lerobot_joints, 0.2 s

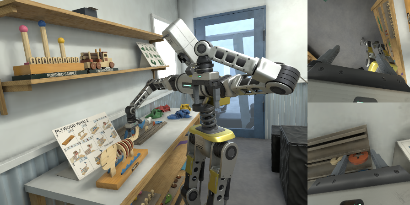R joints 65 83 -99 104 -102 59 -108, 329 -434 40, 0 0 -100, 75 66 0, 68. L joints 163 84 -124 130 -58 115 -129, 248 328 390, 0 0 -100, 0 -100 0, 110. Torso joints 473. Base. Camera 756 973 553, -40 -90 -18, -91 41 -9
{"right_j1.pos": 65.2, "right_j2.pos": 83.4, "right_j3.pos": -98.6, "right_j4.pos": 103.7, "right_j5.pos": -101.8, "right_j6.pos": 58.6, "right_j7.pos": -107.6, "right_grip.pos": 62, "left_j1.pos": 163.1, "left_j2.pos": 84.5, "left_j3.pos": -123.5, "left_j4.pos": 130.2, "left_j5.pos": -58.0, "left_j6.pos": 115.0, "left_j7.pos": -129.0, "left_grip.pos": 100, "t1.pos": 473.4, "forward.pos": 0.0, "left.pos": 0.0, "turn_left.pos": 0.0}

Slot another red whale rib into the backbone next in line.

{"right_j1.pos": 65.2, "right_j2.pos": 83.4, "right_j3.pos": -98.5, "right_j4.pos": 103.7, "right_j5.pos": -101.8, "right_j6.pos": 58.6, "right_j7.pos": -107.6, "right_grip.pos": 26, "left_j1.pos": 163.1, "left_j2.pos": 84.5, "left_j3.pos": -123.5, "left_j4.pos": 130.2, "left_j5.pos": -58.0, "left_j6.pos": 115.0, "left_j7.pos": -129.0, "left_grip.pos": 100, "t1.pos": 473.4, "forward.pos": 0.0, "left.pos": 0.0, "turn_left.pos": 0.0}
